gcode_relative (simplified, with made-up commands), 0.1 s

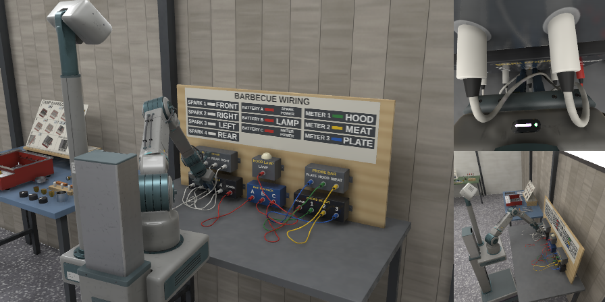R 741 153 50, 60 -8 -80, -15 -99 -1, 13. Camera -1039 -738 773, 88 40 -27, 41 -91 -2

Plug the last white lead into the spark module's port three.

G91 G1 X0.0 Y0.0 Z0.0 A0.0 B0.0 C0.0 S31.6
